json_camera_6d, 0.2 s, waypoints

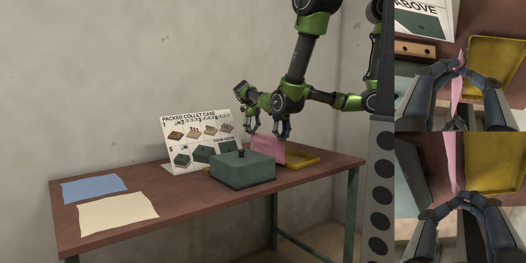R 396 30 1360, 7 97 21, 84 -18 52, 0, tips 0 -5 142, 12 6 145, -12 7 145. L 291 2 1521, 2 98 18, 84 -12 53, 0, tips 0 3 141, 12 -9 144, -12 -7 144. Base. Camera 474, -4 -98 -20
{"right": {"position": [0.396, 0.030, 1.360], "rotation": [-0.539, -0.140, 0.830, 0.839, -0.176, 0.515], "gripper": 0.000, "thumb": [0.000, -0.005, 0.142], "index": [0.012, 0.006, 0.145], "middle": [-0.012, 0.007, 0.145]}, "left": {"position": [0.291, 0.002, 1.521], "rotation": [-0.540, -0.144, 0.829, 0.842, -0.116, 0.528], "gripper": 0.000, "thumb": [0.000, 0.003, 0.141], "index": [0.012, -0.009, 0.144], "middle": [-0.012, -0.007, 0.144]}, "base": [0.000, 0.000, 0.000]}

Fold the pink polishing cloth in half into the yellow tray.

{"right": {"position": [0.422, 0.023, 1.376], "rotation": [-0.540, -0.140, 0.830, 0.839, -0.177, 0.515], "gripper": 0.000, "thumb": [0.000, 0.013, 0.131], "index": [0.012, -0.009, 0.137], "middle": [-0.012, -0.009, 0.137]}, "left": {"position": [0.317, -0.005, 1.539], "rotation": [-0.539, -0.145, 0.829, 0.842, -0.115, 0.527], "gripper": 0.000, "thumb": [0.000, -0.013, 0.132], "index": [0.012, 0.003, 0.138], "middle": [-0.012, 0.009, 0.137]}, "base": [0.000, 0.000, 0.000]}
